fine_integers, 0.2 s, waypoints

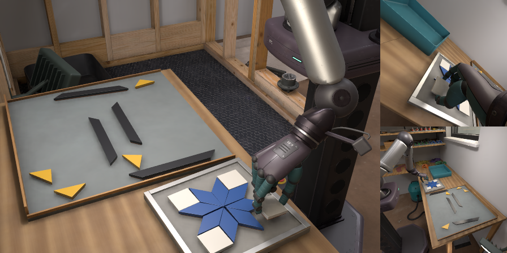R 406 377 58, 12 1 -99, 99 9 12, 29, tips 15 17 124, 15 77 125, 7 44 68, -10 41 61, -21 41 55. Base. Camera 794 858 650, -34 -75 -57, -91 41 0
40624,37742,5789,20619,22560,1383,2872,1482,1654,12412,1498,7692,12509,666,4360,6811,-970,4085,6075,-2146,4060,5472,0,0,0

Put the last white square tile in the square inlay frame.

40477,37727,5356,20518,22453,1564,1424,1492,2189,12346,1527,7192,12445,664,4360,6801,-981,4057,6089,-2121,4015,5494,4,12,0
